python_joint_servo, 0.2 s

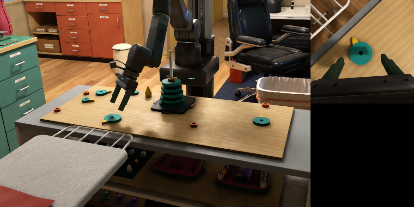R joints -1 54 89 -58 24 -86, 686 -97 77, 39 -33 -86, -66 -76 0, 89. Torso joints 498. Base. Camera 1922 642 662, -84 -38 -38, -40 92 -5
arm.servo_j([-0.022, 0.934, 1.562, -1.015, 0.415, -1.504])
arm.gripper.move(0.089)
torso.move(0.498)
base.move(0.000, 0.000, 0.000)

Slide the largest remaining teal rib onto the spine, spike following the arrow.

arm.servo_j([-0.028, 0.962, 1.549, -1.011, 0.406, -1.510])
